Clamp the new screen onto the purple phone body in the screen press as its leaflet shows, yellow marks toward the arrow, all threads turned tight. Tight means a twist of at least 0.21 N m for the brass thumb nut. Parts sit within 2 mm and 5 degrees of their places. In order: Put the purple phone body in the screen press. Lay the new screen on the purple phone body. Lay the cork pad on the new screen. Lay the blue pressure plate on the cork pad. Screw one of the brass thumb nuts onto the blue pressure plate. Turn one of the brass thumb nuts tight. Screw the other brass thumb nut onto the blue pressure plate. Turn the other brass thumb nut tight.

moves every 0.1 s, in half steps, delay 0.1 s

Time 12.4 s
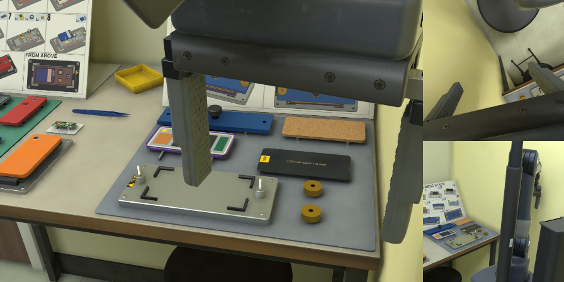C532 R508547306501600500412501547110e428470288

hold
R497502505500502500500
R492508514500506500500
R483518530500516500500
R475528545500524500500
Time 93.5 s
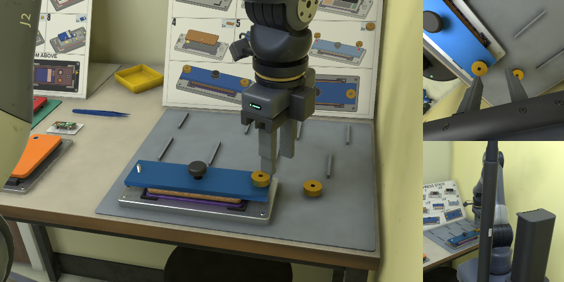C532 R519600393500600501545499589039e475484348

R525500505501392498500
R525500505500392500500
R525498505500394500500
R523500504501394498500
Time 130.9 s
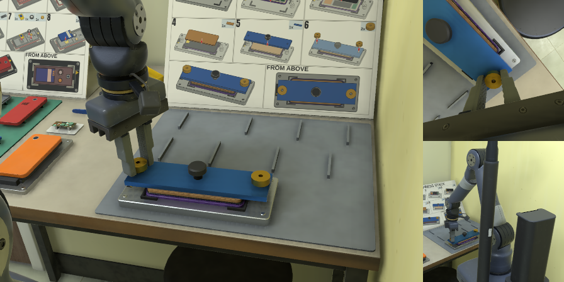C532 R465606403501600501430501429025e451480354

R500500500502592501500
R502500501502600501500
R502500501502600501500
R502500501502602501500
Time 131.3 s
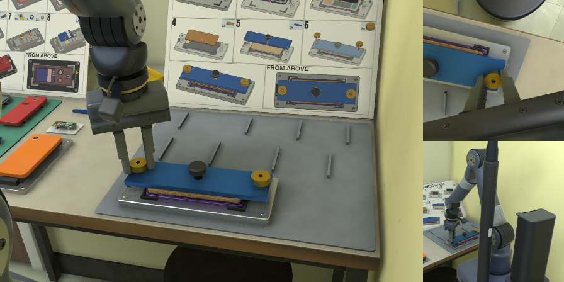C532 R465606403501600501400501493025e451480354

R502500501502600501500
R502500501502598501500
R502498501502598501500
R502498501503600499500
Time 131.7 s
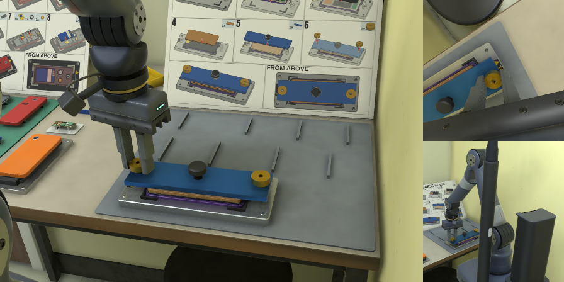C532 R465606403501600500422500562025e451480354

R502498501503602499500
R502498501503600499500
R503498499503598499500
R503498499503600499500
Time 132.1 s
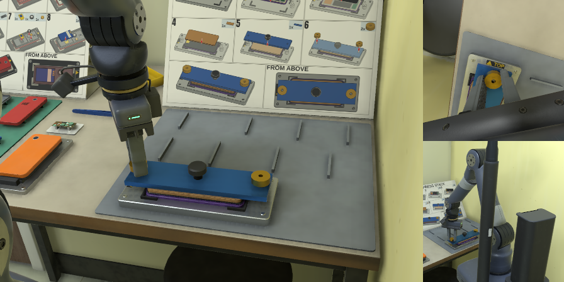C532 R465606403501600500486500599025e452480354

R503498499503602499500
R503498499503600499500
R503498499503592499500
R503498499503578499500
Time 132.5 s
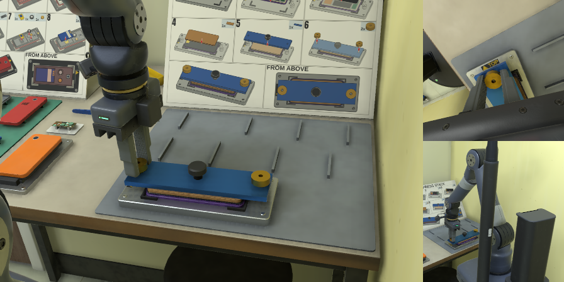C532 R465606403500600500556500583025e452480354

R503498499503568499500
R503498499503566499500
R503498499501564498500
R503498499501566498500
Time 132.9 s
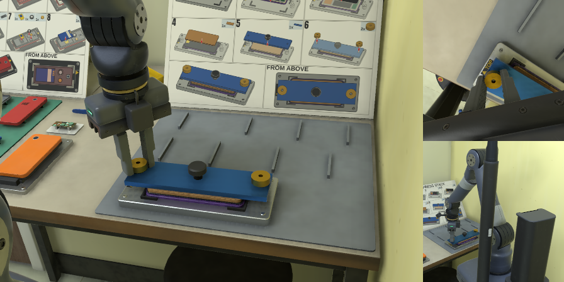C532 R465606403500600501588499547025e452480354

R503498499501554498500
hold
R502498501502508501500
hold
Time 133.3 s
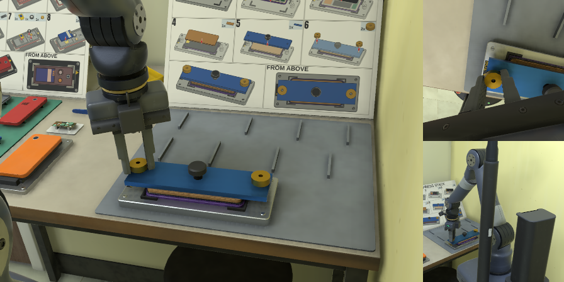C532 R465606403501600501597499525026e452480354

hold
R502498501500504500513
hold
hold
hold
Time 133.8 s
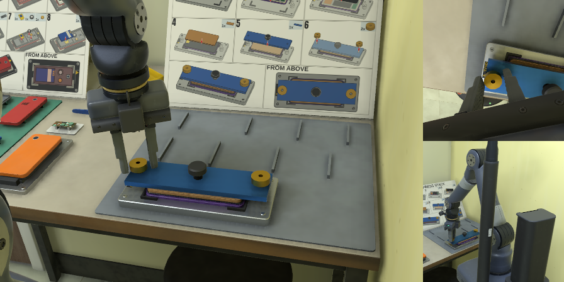C532 R465606403501600501597499524039e452480354

hold
hold
R499490497
R499478497500498500531
R501458498
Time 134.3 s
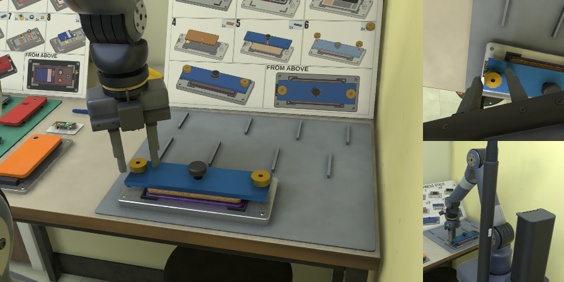C532 R465604403500600500597499524044e451479352

R502442501
R501432498
R501428498
R500430500
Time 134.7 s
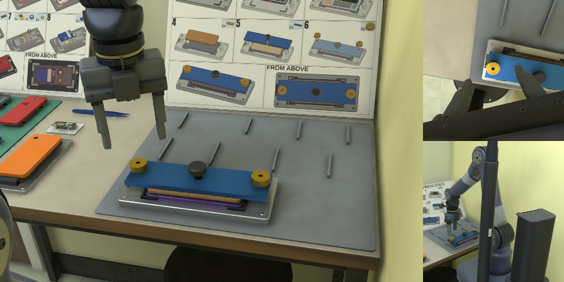C532 R465590403501600501597499524070e448474342

R500436500
R500452500
R501472498
R501486498
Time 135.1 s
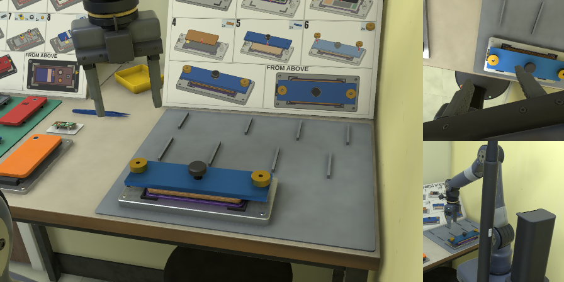C532 R465579403501600501597499524070e447472335

hold
hold
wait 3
R502500501
hold
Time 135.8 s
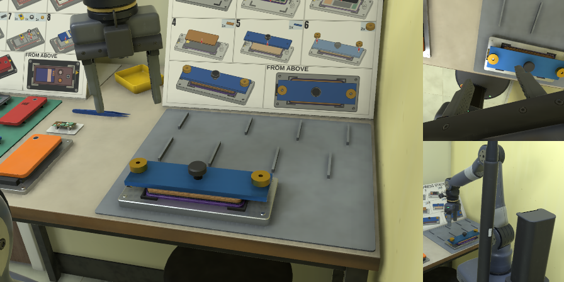C532 R465579403501600501597499524070e447472335

hold
hold
hold
hold
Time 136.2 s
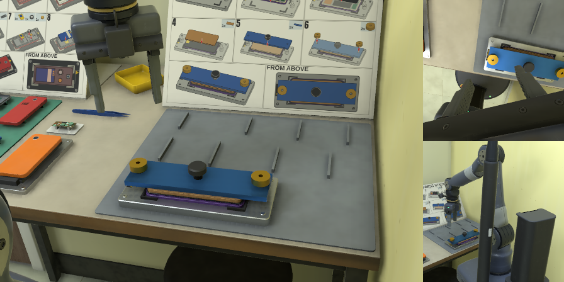C532 R465579403501600501597499524070e447472335

hold
hold
hold
hold
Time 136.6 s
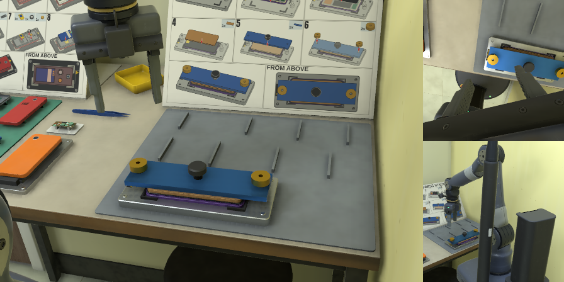C532 R465579403501600501597499524070e447472335

done
